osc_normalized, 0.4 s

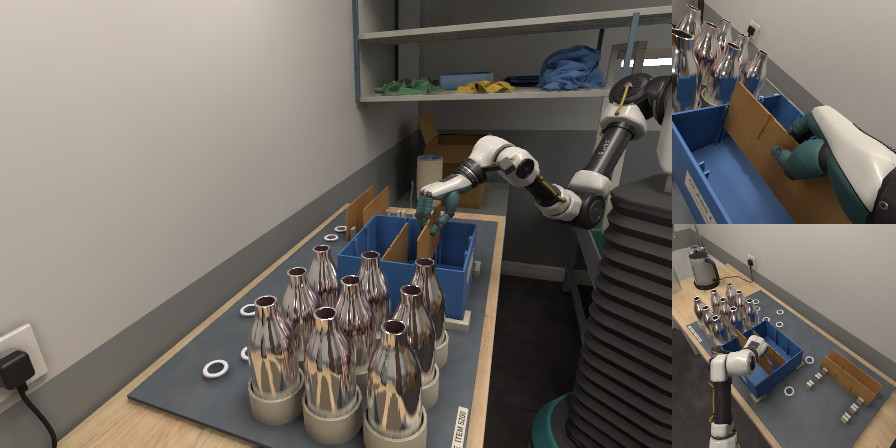R 649 -235 1061, 33 6 -94, 88 -37 28, 0, tips 24 48 120, 21 58 127, 5 49 124, -11 41 118, -27 47 108. Base. Camera 1222 406 1409, -43 -83 -36, -88 48 -5

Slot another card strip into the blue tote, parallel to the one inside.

[-0.001, 0.001, -0.307, 0.000, 0.000, 0.000, 1.00, 0.000, 0.000, 0.000, 0.000, 0.000, 0.000, 0.000, 0.000, 0.000, 0.000, 0.000, 0.000, 0.000, 0.000, 0.000, 0.000, 0.000, 0.000]
